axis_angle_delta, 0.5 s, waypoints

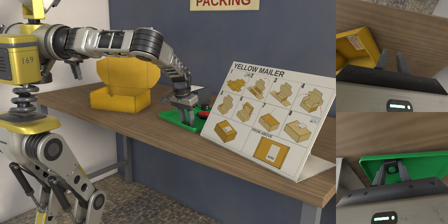R 334 -492 20, 25 -6 -97, 23 97 0, 33. L 358 139 139, 20 -6 -98, 27 96 0, 26. Base. Camera -771 -1086 438, 81 51 -29, 53 -85 -1

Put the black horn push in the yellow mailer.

right position: 0.3 1.5 4.4; gripper: 2.7
left position: 0.0 -0.1 0.1; rotation: -0.30 -0.41 0.86 0.2
base: 0.0 0.0 0.0
